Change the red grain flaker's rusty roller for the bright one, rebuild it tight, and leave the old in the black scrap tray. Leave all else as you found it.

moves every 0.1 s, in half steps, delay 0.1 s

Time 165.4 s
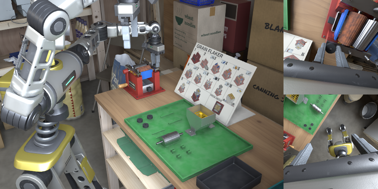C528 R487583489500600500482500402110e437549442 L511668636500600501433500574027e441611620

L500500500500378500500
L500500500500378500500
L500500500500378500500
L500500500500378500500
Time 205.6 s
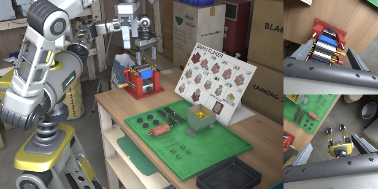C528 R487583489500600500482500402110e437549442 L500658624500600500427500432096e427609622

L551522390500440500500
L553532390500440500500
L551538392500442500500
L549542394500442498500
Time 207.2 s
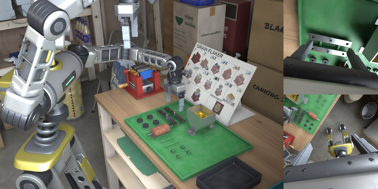C528 R487583489500600500482500402110e437549442 L530689560500600500549500413096e472632602

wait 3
L500500502
L499500504
hold
L500500500
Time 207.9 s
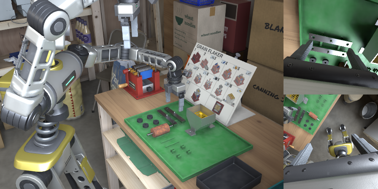C528 R487583489500600500482500402110e437549442 L530689560500600500549500413096e472632602

hold
hold
L500510500500500500460
L500522498500500500460
L500538498500500500460
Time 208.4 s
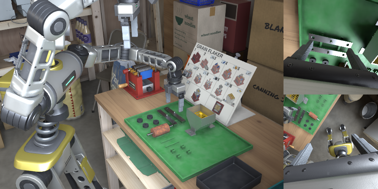C528 R487583489500600500482500402110e437549442 L530691560500600500549500413078e472633602

L502546500500500500468
L500540500
L500526500
L500512500500500498500
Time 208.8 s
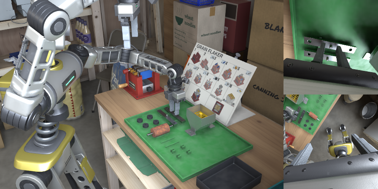C528 R487583489500600500482500402110e437549442 L530699560500600500549500413030e472636601

hold
hold
hold
L502498500500500500470
hold
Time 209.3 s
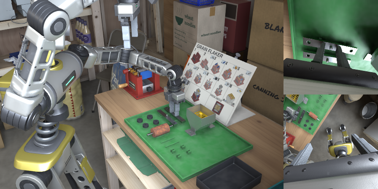C528 R487583489500600500482500402110e437549442 L530700560500600500549500413030e472636601

hold
hold
hold
hold
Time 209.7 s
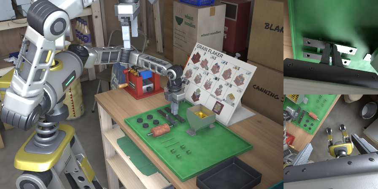C528 R487583489500600500482500402110e437549442 L530700560500600500549500413007e472636601

L500494500
L500480500
L500456502
L497432507
L492418526
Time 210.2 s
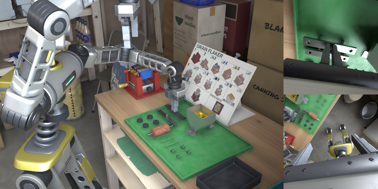C528 R487583489500600500482500402110e437549442 L530694560500600500549500413007e472635602

L483418556
L473428584
L470436600
L467442607
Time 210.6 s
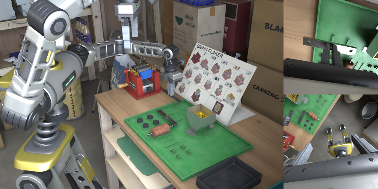C528 R487583489500600500482500402110e437549442 L526678573500600500549500413007e466627609

L467442609
L467444607
L467444607
L467448609
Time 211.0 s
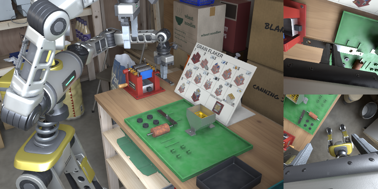C528 R487583489500600500482500402110e437549442 L519666596500600500549500413007e452620617

L466456613
L464466615
L465476617
L464486615
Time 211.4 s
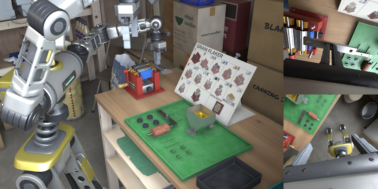C528 R487583489500600500482500402110e437549442 L512657621500600500549499413007e442615620

L466494613
L468502601
L475514581
L485520555
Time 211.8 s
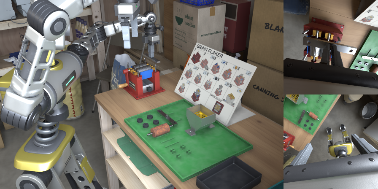C528 R487583489500600500482500402110e437549442 L505657644500600499549499413007e438613621

L492522528
L497516507
L498506500
hold
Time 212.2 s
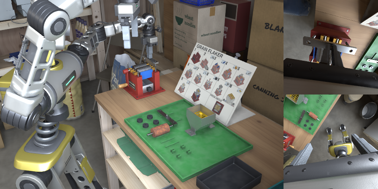C528 R487583489500600500482500402110e437549442 L504661649500600500549500413007e438613621

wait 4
L502498498
hold
hold
hold
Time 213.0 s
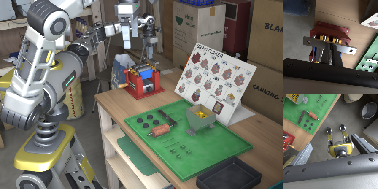C528 R487583489500600500482500402110e437549442 L504661649500600500549500413007e438613621

L498502498
L498508498
L498516500
L500524500
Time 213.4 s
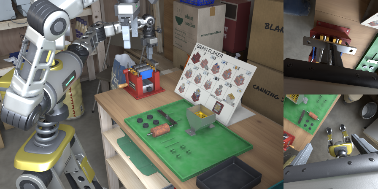C528 R487583489500600500482500402110e437549442 L504662649500600500549500413007e437613621

L500530500
L500532500
L500524498
L500514498
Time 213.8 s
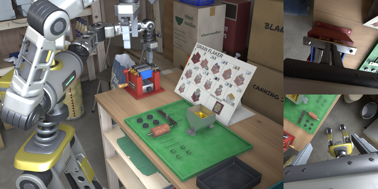C528 R487583489500600500482500402110e437549442 L504669649500600500549500413007e437613621

L500506500
hold
hold
hold
L498504500500502500523
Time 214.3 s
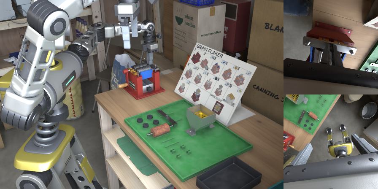C528 R487583489500600500482500402110e437549442 L504670649500600500549500413007e437613621

hold
L500502500500500500500
hold
L502492500
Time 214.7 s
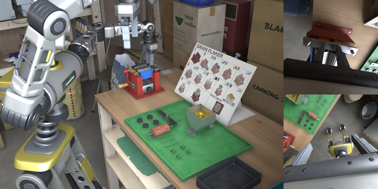C528 R487583489500600500482500402110e437549442 L503670649500600500549500413030e437613621

L500480500
L501464496
L502446488
L506446464
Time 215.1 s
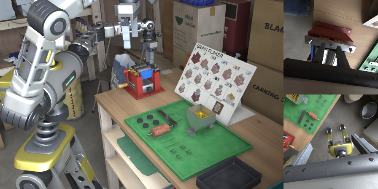C528 R487583489500600500482500402110e437549442 L504666649500600500549500413030e437613621

L513462431
L518482402
L521496383
L522508377
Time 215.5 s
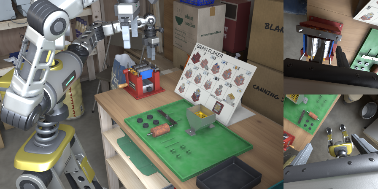C528 R487583489500600500482500402110e437549442 L506658635501600500549500413030e436612621

L524518374
L524526374
L524534374
L522540377
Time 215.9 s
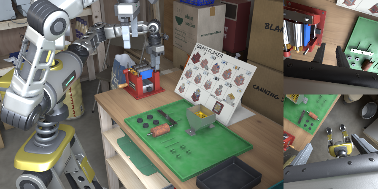C528 R487583489500600500482500402110e437549442 L511661609500600501549501413030e440614620

L523544381e558526484
L521548383e565528477
L521548383e568530470
L521550385e571534464
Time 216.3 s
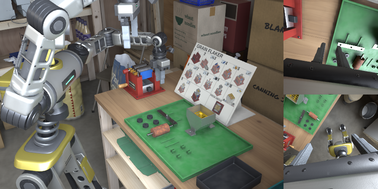C528 R487583489500600500482500402110e436549442 L515670583500600500549500413030e452620617

L520550389
L517552406
L511556431
L508550460
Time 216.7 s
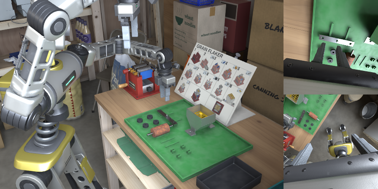C528 R487583489500600500482500402110e437549442 L519681560500600500549500413030e466628608

L503538483
L501520496
L500508500
L500502500
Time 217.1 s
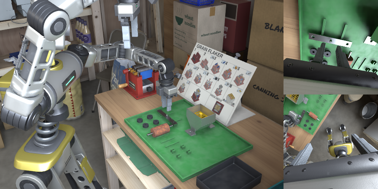C528 R487583489500600500482500402110e437549442 L520689554500600500549500413030e469631605

hold
hold
L500510500
L500522500
L500536500
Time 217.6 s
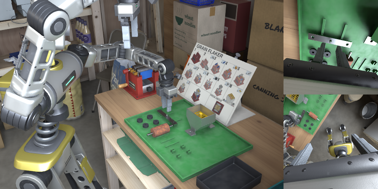C528 R487583489500600500482500402110e437549442 L520690554500600500549500413030e469632605

L502544502
L500540502
L500526500
L500512500500500500500
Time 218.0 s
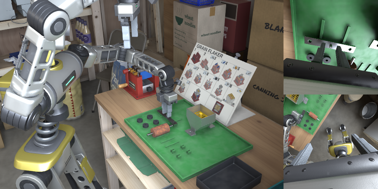C528 R487583489500600500482500402110e437549442 L520699554500600500549500413030e469634604

hold
hold
L500500498500500500470
hold
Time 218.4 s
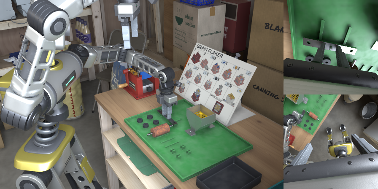C528 R487583489500600500482500402110e437549442 L520700554500600500549500413030e469635604

hold
hold
L500496500
L500486500
L500470502
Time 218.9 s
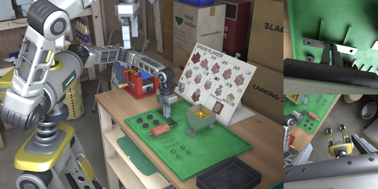C528 R487583489500600500482500402110e437549442 L520700554500600500549500413007e469635604

L499446504
L496426511
L482418536
L468422562
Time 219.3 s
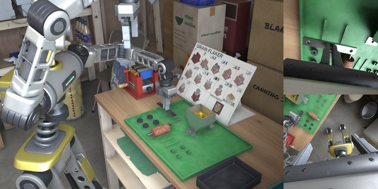C528 R487583489500600500482500402110e437549442 L520688556500600500549500413007e468632606

L457430584
L451438593
L449442598
L449444598
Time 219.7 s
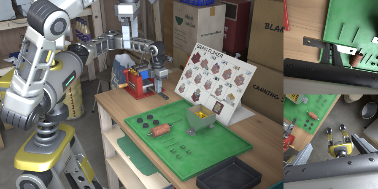C528 R487583489500600500482500402110e437549442 L510673574500600500549500413007e454622615

L449444598
L449446598
L448452602
L446460604e417474504
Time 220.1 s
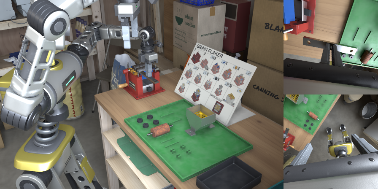C528 R487583489500600500482500402110e437549442 L500662595500600500549500413007e435612621

L445472607e422476497
L445482607e430478493
L444490605e442482491
L449496598e452488492
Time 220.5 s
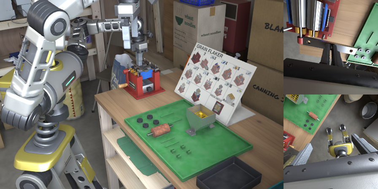C528 R487583489500600500482500402110e437550442 L488656618500600500549500413007e418606621

L457510582
L468518562
L482520536
L492518513
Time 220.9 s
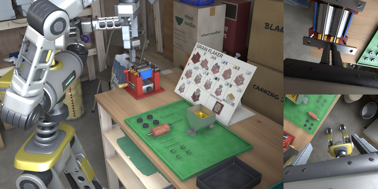C528 R487583489500600500482500402110e437549442 L480659634500600500549500413007e409604619

L498510502
hold
hold
L502502500
L502508500
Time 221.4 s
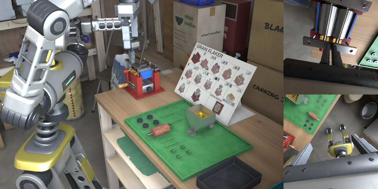C528 R487583489500600500482500402110e437549442 L479661635500600500549500413007e409604619

L500516500
L500524500
L500530500
L500530500
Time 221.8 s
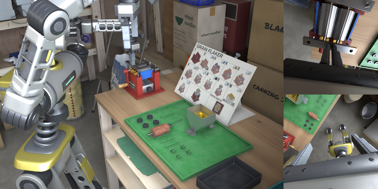C528 R487583489500600500482500402110e437549442 L479665635500600500549500413007e409604619

L500522500
L500514500
L500506500
hold
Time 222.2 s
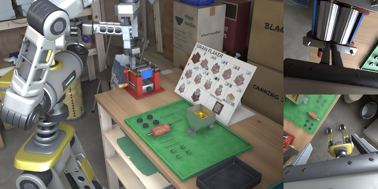C528 R487583489500600500482500402110e437549442 L480670635500600500549500413007e410605620

hold
L500502500500500500535
hold
hold
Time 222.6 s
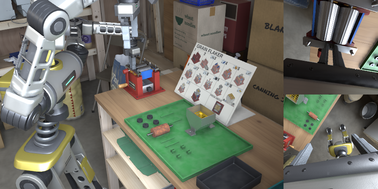C528 R487583489500600500482500402110e437549442 L479670635500600500549500413028e410605620

hold
L500494500
L500480500
L499462496
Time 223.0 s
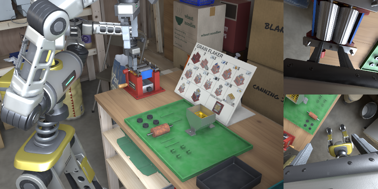C528 R487583489500600500482500402110e437549442 L479670635500600500549500413042e410605620

L502444488500502500500e494502499
L506446464500506500500
L513462431500514500500
L516482400500520502500
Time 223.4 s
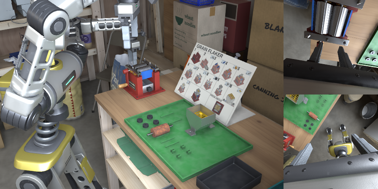C528 R487583489500600500482500402110e437549442 L480659630501600500546500411042e409604619

L521496381500524502500
L521508373498526500500e536514508
L521520373498526500500
L522530375498526500500
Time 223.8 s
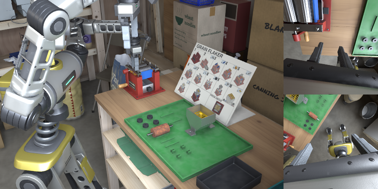C528 R487583489500600500482500402110e437549442 L484659604500600501529501404042e413605620

L520538377498526500500
L520544379498526500500
L521550381500526500500
L521554381500526498500
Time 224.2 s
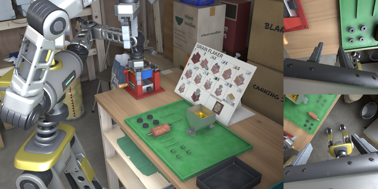C528 R487583489500600500482500402110e436549442 L488667578499600501510501401042e428610622

L519554383498526498500
L517556386498526500500
L518556390500526500500
L515558406500524500500
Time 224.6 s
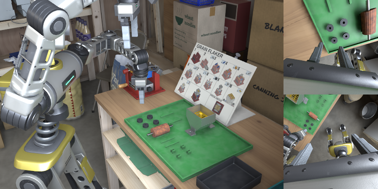C528 R487583489500600500482500402110e436549442 L492679553500600500491500400042e452621616

L511558433498520500500e558538460
L506552461498516498500
L503538483500510498500
L499522496500506500500
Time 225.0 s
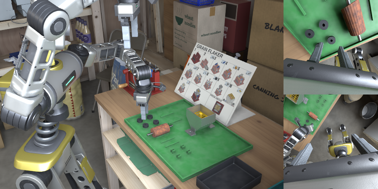C528 R487583489500600500482500402110e437549442 L494691541500600500477500403042e466631607

L500508500
hold
hold
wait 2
L500512500
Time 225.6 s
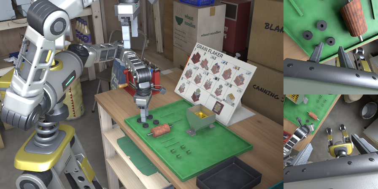C528 R487583489500600500482500402110e437549442 L494693541500600500476500403042e467632607

L500524500
L500540500
L502548500
L500542500
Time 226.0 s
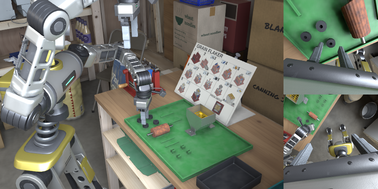C528 R487583489500600500482500402110e437549442 L494698541500600500476500403042e466634606

L500526500
L500512500
hold
hold
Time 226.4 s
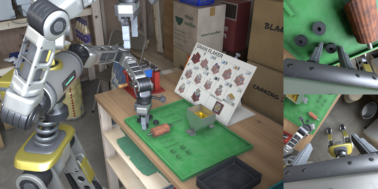C528 R487583489500600500482500402110e437549442 L494704541500600500476500403042e466636606

hold
L500500500500500500460
L500500500500500500460
L500500500500500500473
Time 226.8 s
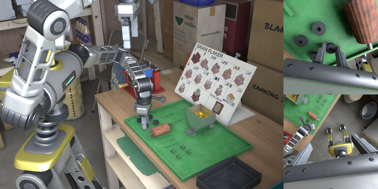C528 R487583489500600500482500402110e437549442 L494704541500600500476500403026e466636606

hold
L500492500500494500500
L500480500500484498500
L500458502500468498500
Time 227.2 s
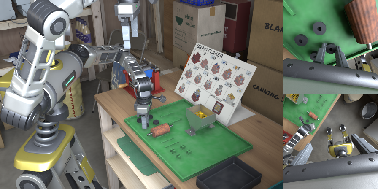C528 R487583489500600500482500402110e437549442 L494703541500600500479500402026e466636606

L499436506500448500500
L499424529500428502500
L494422562500412502500
L490430589498402500500
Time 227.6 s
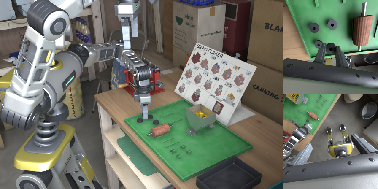C528 R487583489500600500482500402110e437549442 L494689545500600500522500402026e464632609

L489438605500400500500
L488444611500402502500
L488446611500402502500
L488448613500402500500
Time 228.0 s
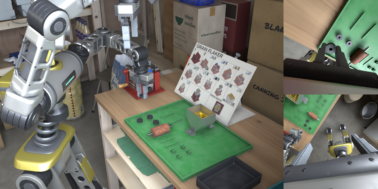C528 R487583489500600500482500402110e437549442 L492676567500600500582500442026e445618619

L488448613500404500500e408458509
L488450613500404500500
L489454615500402502500
L487464618500402502500
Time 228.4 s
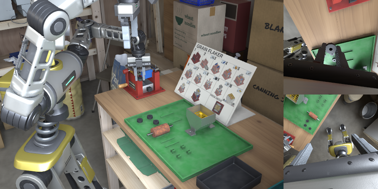C528 R487583489500600500482500402110e437549442 L490665592501600499599499511026e425608621

L489476615500406502500
L489488605502416500500e469488495
L490500589502428500500e481496497
L494508564502444500500
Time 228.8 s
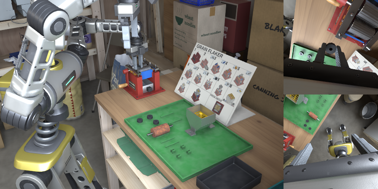C528 R487583489500600500482500402110e437549442 L487660615500600499571500570026e416603620

L498514537500462502500
L499512516500480502500
L499506504502492500500
hold
